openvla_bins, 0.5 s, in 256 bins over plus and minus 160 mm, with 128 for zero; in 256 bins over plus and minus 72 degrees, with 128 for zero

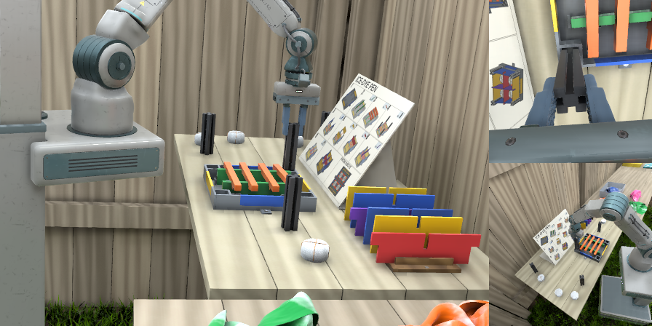R 124 -84 1779, -8 96 27, -98 -4 -17, 28. Base. Camera 544, 8 -96 -28

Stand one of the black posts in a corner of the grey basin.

127 148 134 128 128 128 1 128 128 128
